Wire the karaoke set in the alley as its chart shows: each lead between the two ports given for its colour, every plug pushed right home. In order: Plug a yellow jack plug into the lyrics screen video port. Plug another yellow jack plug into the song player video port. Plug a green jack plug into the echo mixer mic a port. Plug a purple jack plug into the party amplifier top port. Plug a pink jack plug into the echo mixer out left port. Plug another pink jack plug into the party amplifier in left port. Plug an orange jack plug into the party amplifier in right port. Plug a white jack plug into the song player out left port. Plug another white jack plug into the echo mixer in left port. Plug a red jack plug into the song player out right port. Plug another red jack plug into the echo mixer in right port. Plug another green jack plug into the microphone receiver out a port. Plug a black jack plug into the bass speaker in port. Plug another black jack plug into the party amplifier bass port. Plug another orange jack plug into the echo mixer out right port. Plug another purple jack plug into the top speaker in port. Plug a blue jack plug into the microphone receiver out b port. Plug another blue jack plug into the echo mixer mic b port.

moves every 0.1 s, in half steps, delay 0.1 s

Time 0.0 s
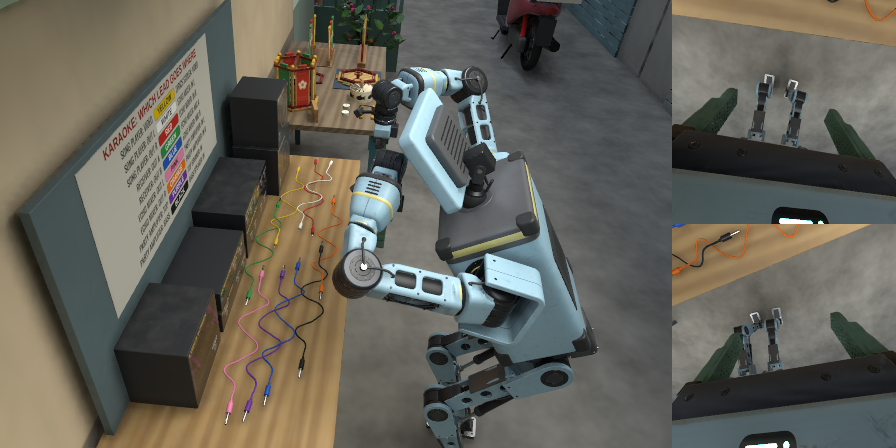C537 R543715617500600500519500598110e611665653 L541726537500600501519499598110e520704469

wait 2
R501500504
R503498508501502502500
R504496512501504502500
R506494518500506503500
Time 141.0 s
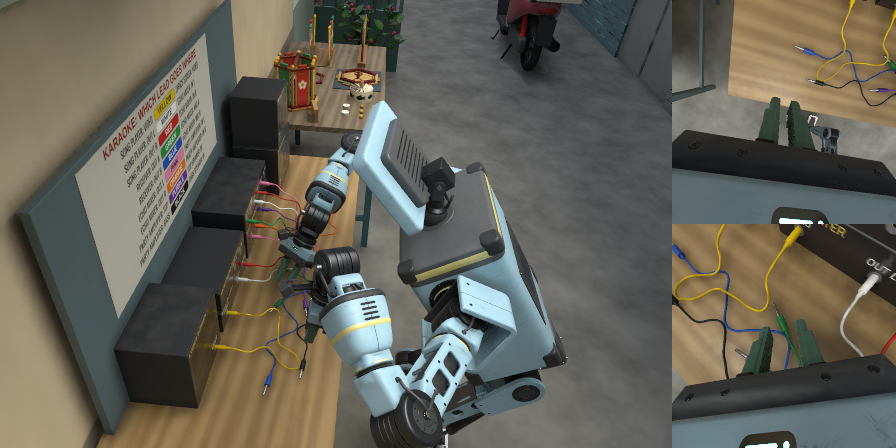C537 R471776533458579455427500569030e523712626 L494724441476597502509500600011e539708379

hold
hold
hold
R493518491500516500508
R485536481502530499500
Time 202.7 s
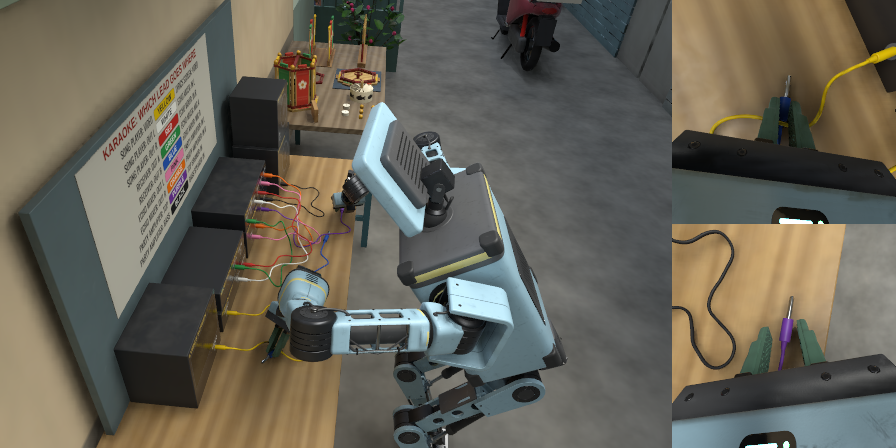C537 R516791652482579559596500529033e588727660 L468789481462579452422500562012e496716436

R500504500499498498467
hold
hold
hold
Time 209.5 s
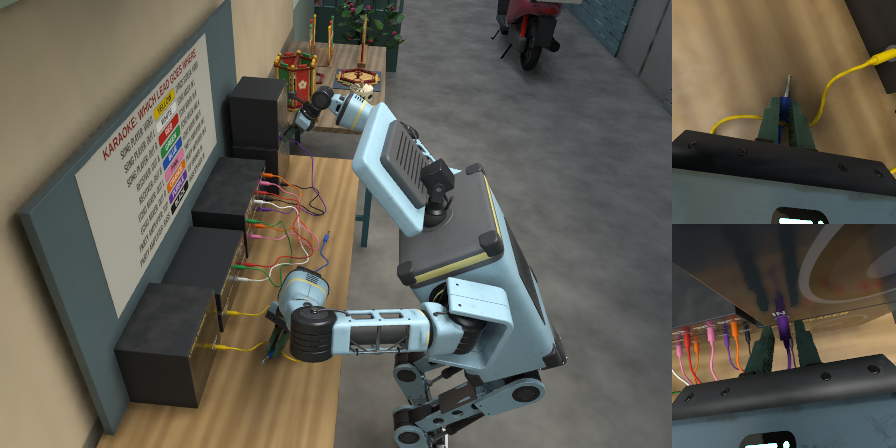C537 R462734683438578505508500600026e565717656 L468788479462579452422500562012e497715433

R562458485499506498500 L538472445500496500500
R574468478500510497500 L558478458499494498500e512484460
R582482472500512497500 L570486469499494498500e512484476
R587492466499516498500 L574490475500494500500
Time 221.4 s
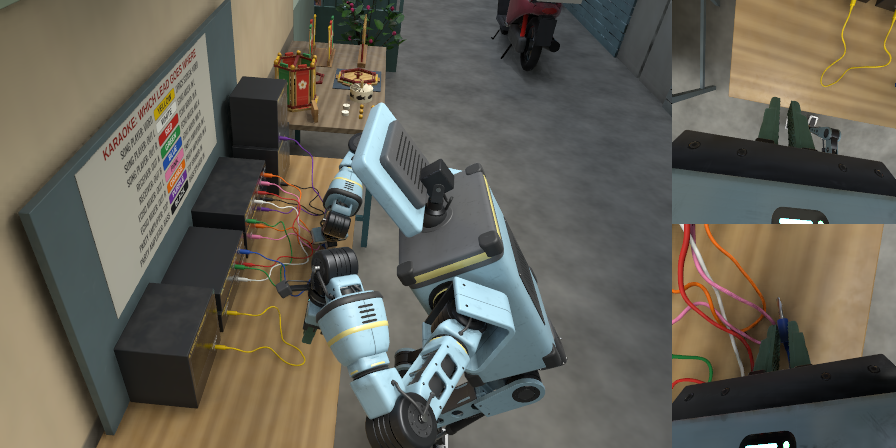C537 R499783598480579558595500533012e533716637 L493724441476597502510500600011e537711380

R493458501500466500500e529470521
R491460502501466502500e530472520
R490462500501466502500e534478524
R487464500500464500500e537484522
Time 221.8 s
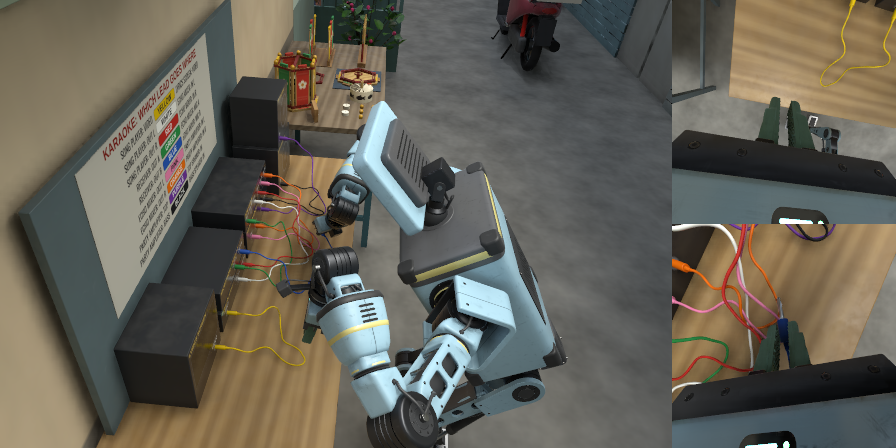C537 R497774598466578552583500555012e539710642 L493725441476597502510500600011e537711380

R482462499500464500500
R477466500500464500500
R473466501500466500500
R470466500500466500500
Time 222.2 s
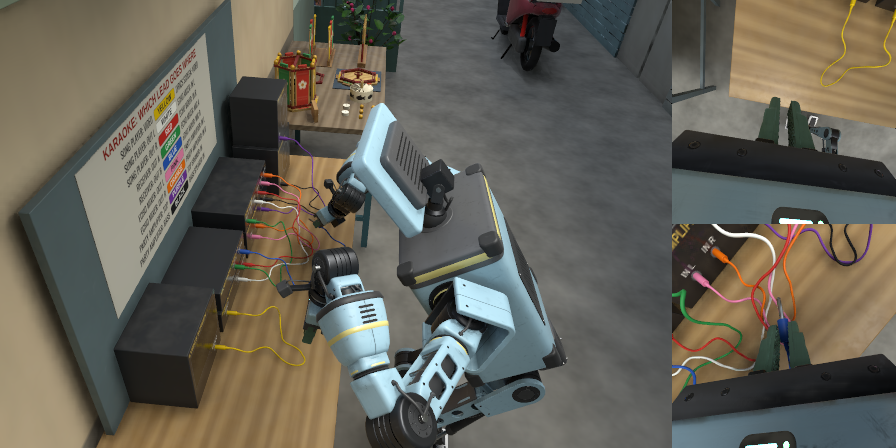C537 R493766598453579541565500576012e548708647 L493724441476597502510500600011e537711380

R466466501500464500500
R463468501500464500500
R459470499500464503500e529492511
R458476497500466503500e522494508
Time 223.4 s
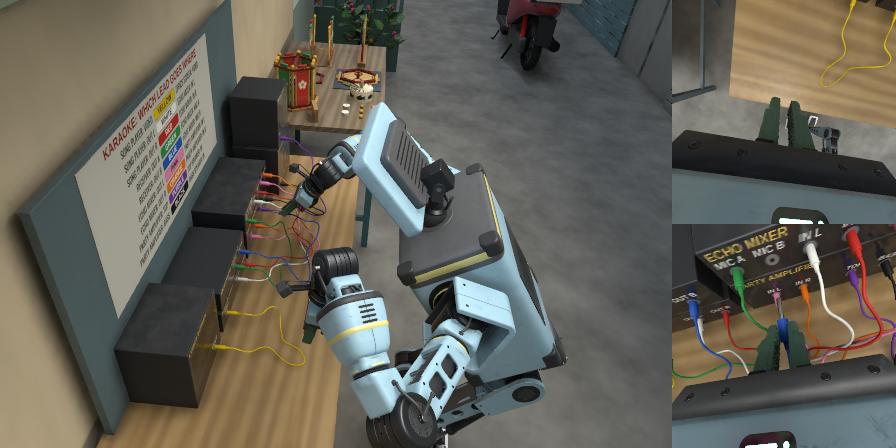C537 R463757596434575508511500599012e551709649 L493724441476597502510500600011e537710380

R470508498
R492502499501498502500
L500500500
hold
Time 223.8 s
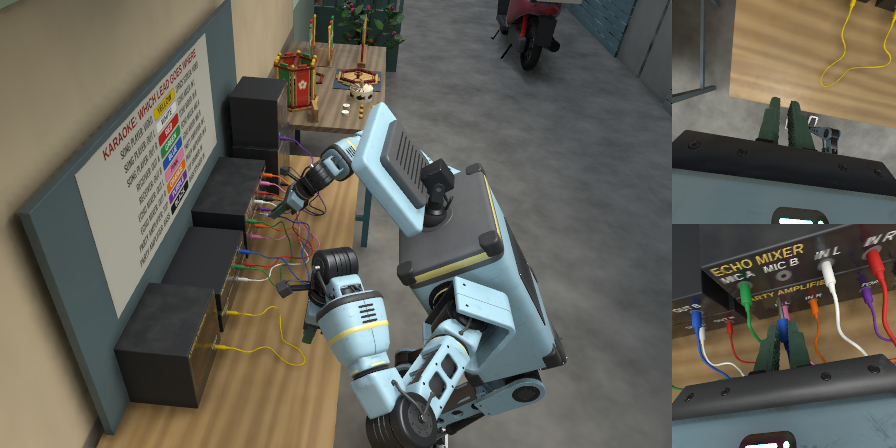C537 R458759596432573506508499600012e549709648 L493724441476597502510500600011e537710380

R498500501
R487500510499500498500
R476500518
R473498518500500497500
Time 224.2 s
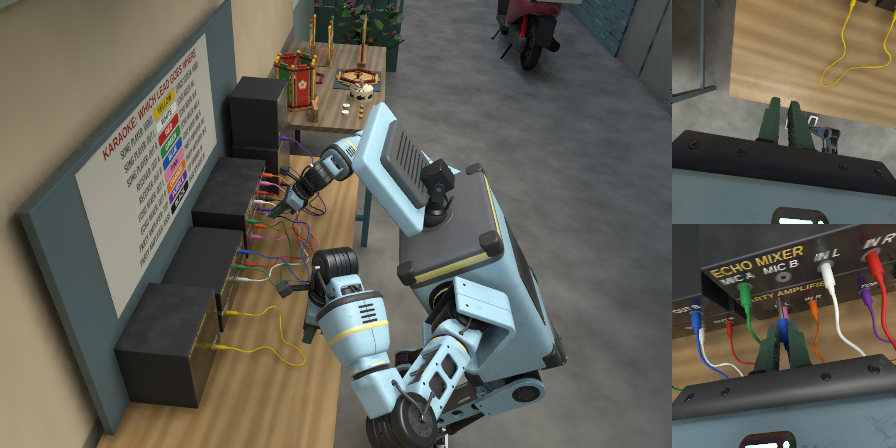C537 R456759597432573505508500600012e548709648 L493724441476597502510500600011e537710380

R477498513
R479500506
R481500502
R482500503
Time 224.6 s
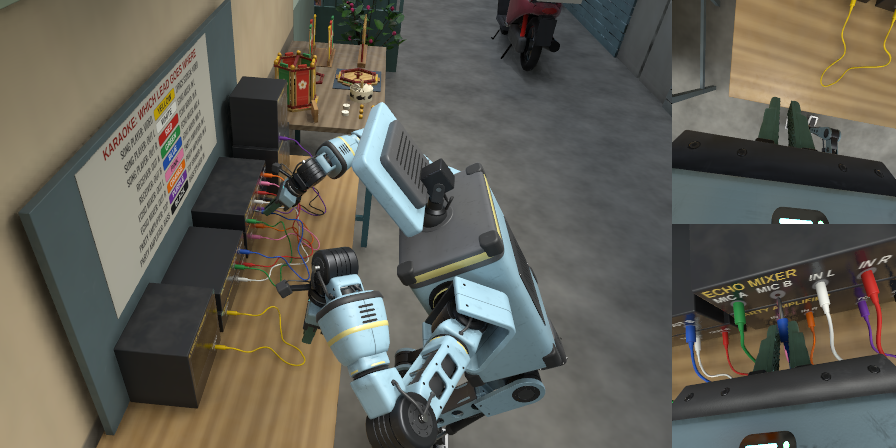C537 R451759599433574506508500600012e546709646 L493724441476597502510500600011e537710380

R484500502
hold
R496498501
hold
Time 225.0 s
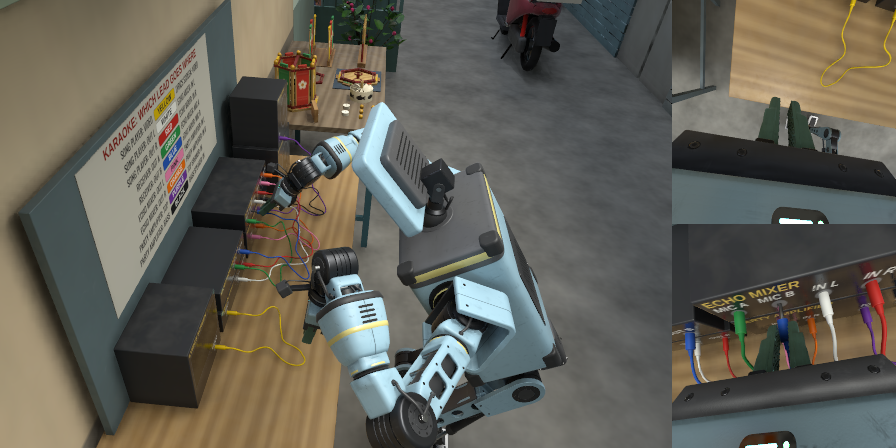C537 R448759600434575505508499600012e545709645 L493724441476597502510500600011e537710380

hold
R488498501
R478498502
R471498502
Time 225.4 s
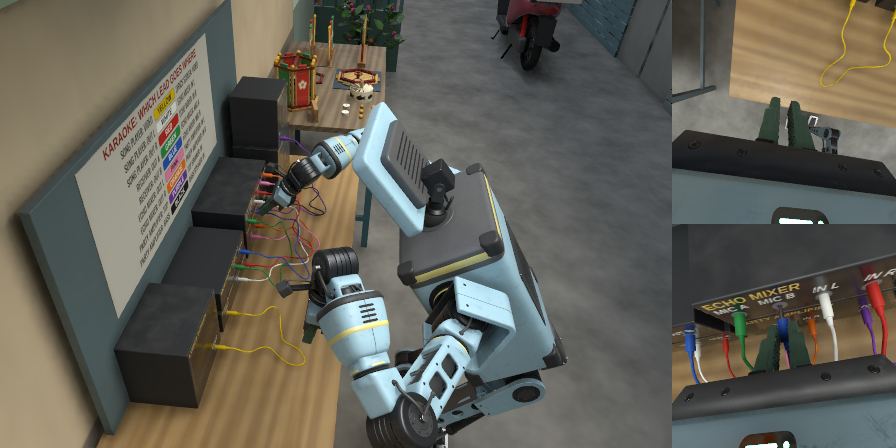C537 R447759600434575505508500600012e543709645 L493724441476597502510500600011e537710380

R467498503e487494490
R462500504e486492488
R458500505e483500488
hold
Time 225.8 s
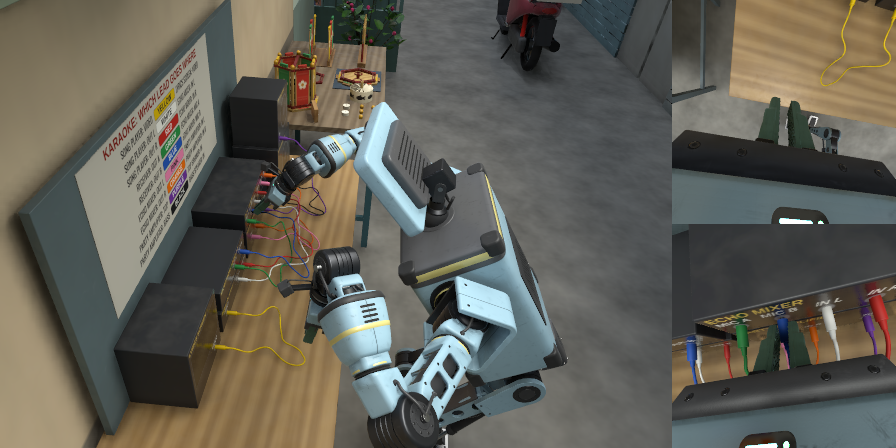C537 R443758600435576506508499600012e541708642 L493724441476597502510500600011e537710380

R477502503
hold
hold
R488500501
R497498500499500506515
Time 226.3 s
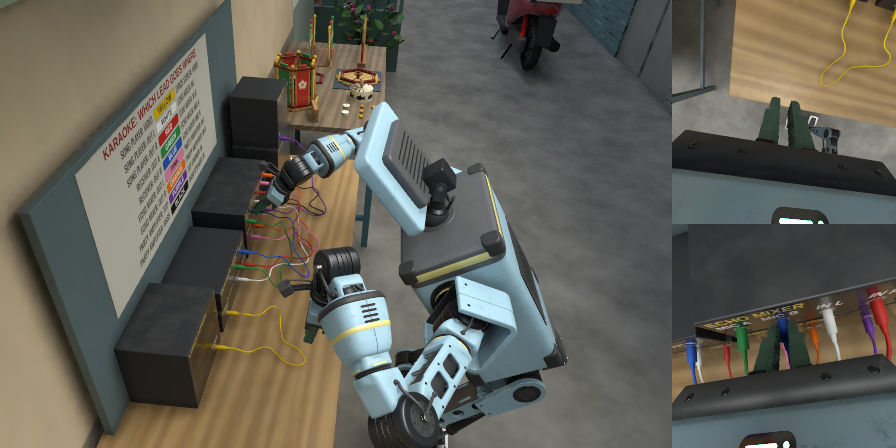C537 R443758600435576506508499600012e541708642 L494724441476597502510500600011e537710380

R499498498499500506514
hold
R503502500
R506498501
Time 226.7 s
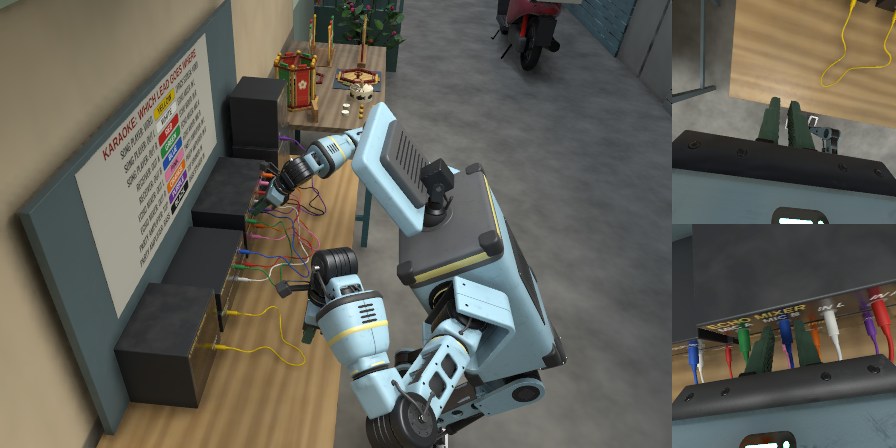C537 R443758600433574505508500600026e541708643 L493724440476597502509500600011e537710380

R519480498
R538460496500500500518 L500500500500500500532
R558456496499500496500
R571460493500500490500e539478518
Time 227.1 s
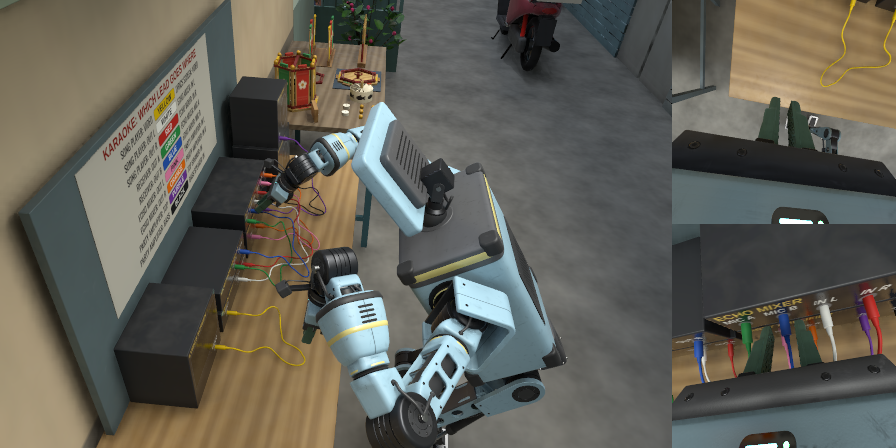C537 R449752599433574505508500600042e547706646 L493724441476597502510500600024e537710380

R582466492500500487500e542480518
R589470491499500486500e546494523
R595472492498500484500e539510521
R595472492498502484500e536516520
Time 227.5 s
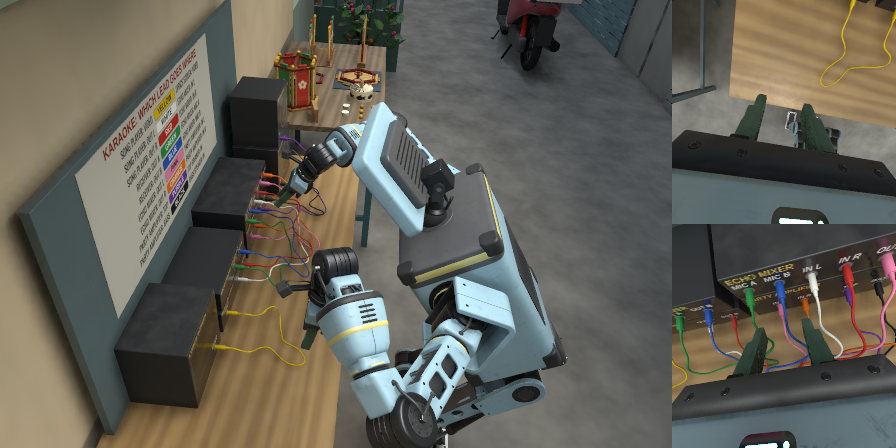C537 R467745598440580505508500600044e556705651 L493724440476597502510500600043e537710380

R595472492499502486500e535508516
R597470491501500484500e531508514
R598470493499500483500
R596472494498502484500
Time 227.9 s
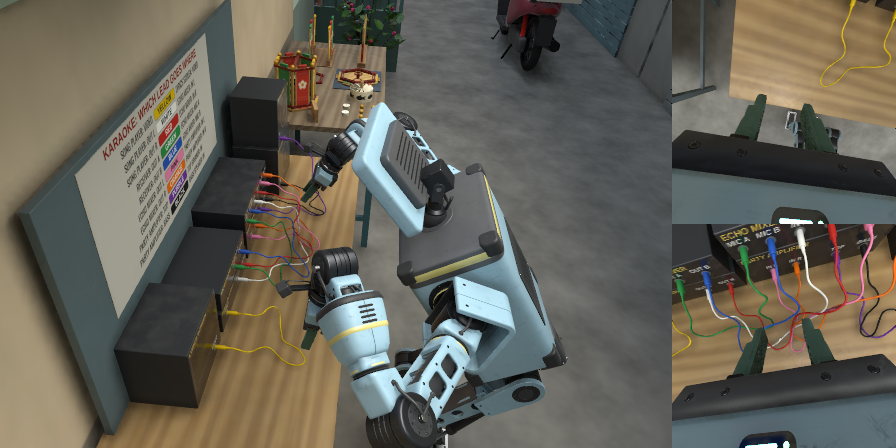C537 R489738596449586505509499600044e564707654 L493724441476597502510500600043e537710380

R595470492498502484500e525504509
R589474491498500484500e518502504
R555486496500500490500e515496503
R519496498e503498500
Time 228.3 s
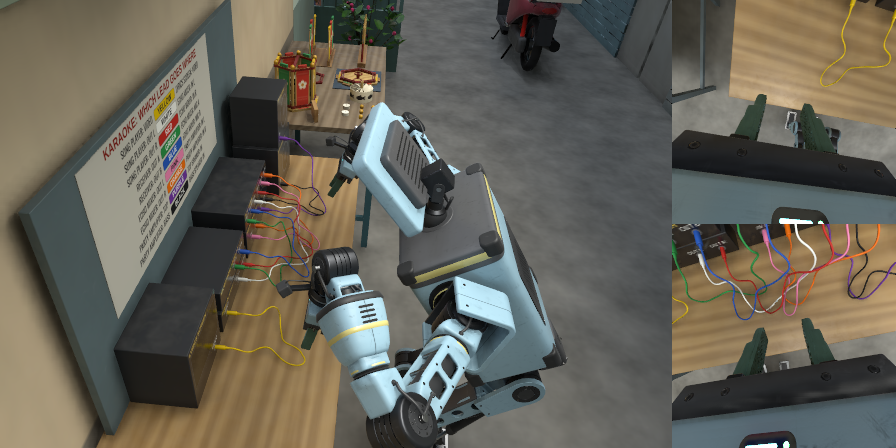C537 R508732595458591504509500600044e569707656 L493724441476597502510500600043e537710380

Re497500500
hold
R500498500499500498500
hold
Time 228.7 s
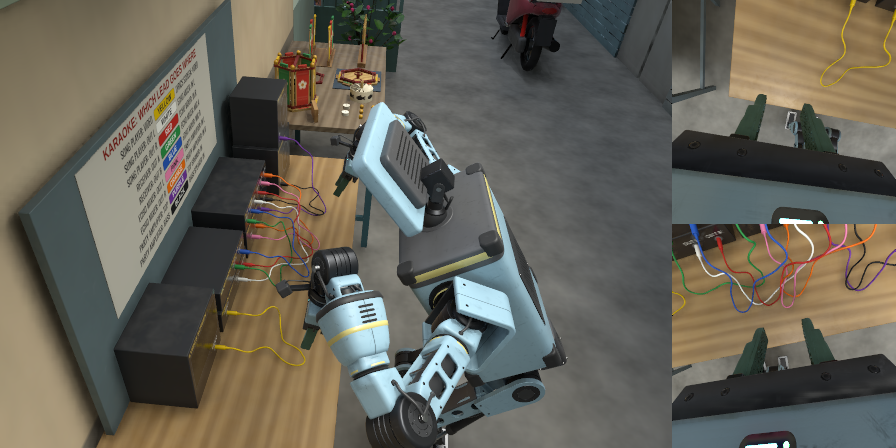C537 R509732595459591504510500600044e569707656 L493724441476597502510500600043e537710380

hold
hold
hold
hold
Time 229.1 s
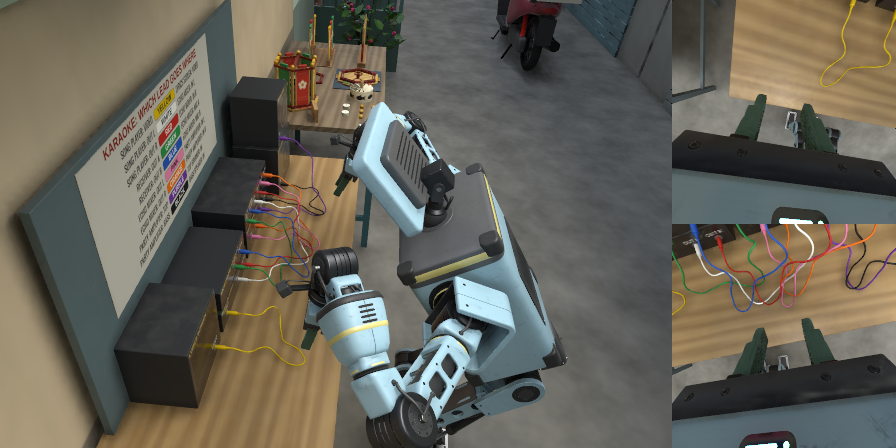C537 R509731595459591504510500600044e569707656 L493724441476597502510500600043e537710380

hold
hold
hold
hold
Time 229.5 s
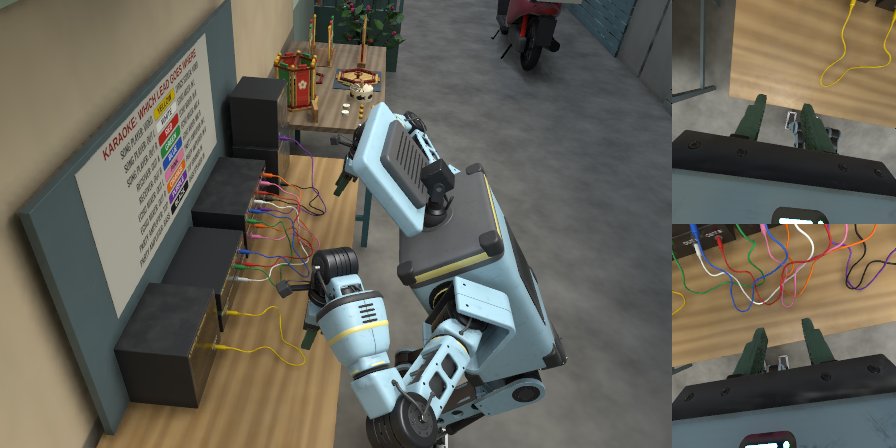C537 R509731595459591504510500600044e569707656 L493724441476597502510500600043e537710380

done
